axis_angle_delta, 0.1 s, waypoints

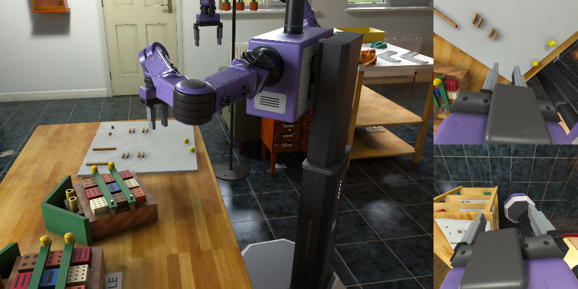R 529 -244 278, 0 0 -100, -62 -79 0, 94. L 348 344 132, 0 1 -100, -42 -91 -1, 32. Base. Camera -406 1239 596, 47 -78 -42, -86 -52 0

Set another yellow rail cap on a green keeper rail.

right position: 0.0 -0.1 0.0; rotation: 0.99 0.10 0.02 0.1
left position: -0.5 -12.7 -1.1; rotation: -0.16 0.02 -0.99 2.7
base: 0.0 0.0 0.0
